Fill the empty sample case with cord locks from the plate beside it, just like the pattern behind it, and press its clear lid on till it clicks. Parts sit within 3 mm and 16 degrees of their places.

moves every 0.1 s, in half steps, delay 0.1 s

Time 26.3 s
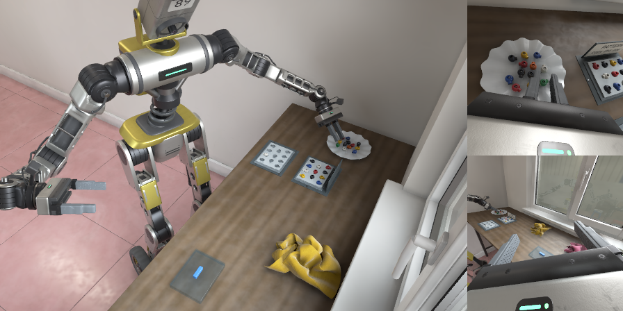C542 R425683408599507508509465407110e364711468 L624761567546561436419500441021e532698606

hold
hold
L509502487
L519506474
L523514466
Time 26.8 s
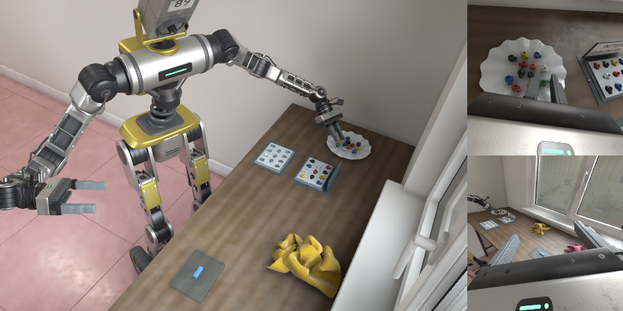C542 R425683408599507508509465407110e364711468 L624761566546561436419500441021e533699605

L523522466
L516524478
L506522491
L500514500
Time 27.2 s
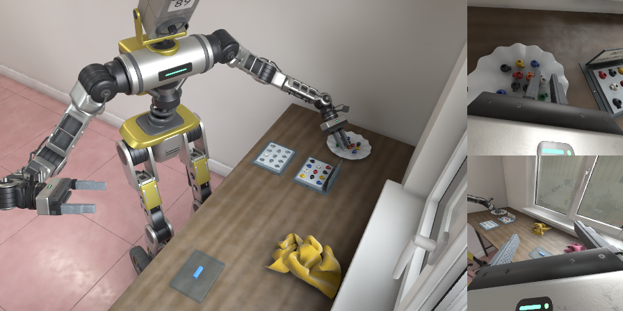C542 R425683407599507508509465407110e364711468 L629765560546561436419500441021e538701598

L500508500
hold
hold
L498500501502500499492
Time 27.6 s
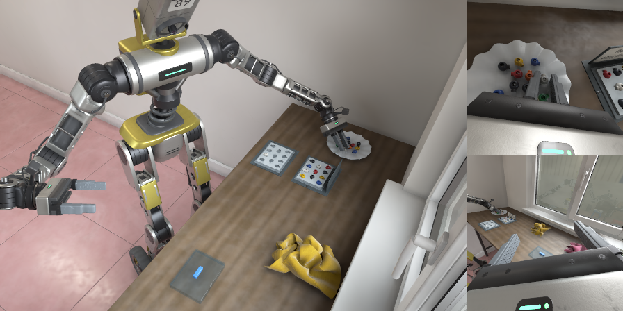C542 R425683408599507508509465407110e364711468 L629767559546561436419500441021e539702596

hold
L500500500500500500500
hold
L500500500500500500494
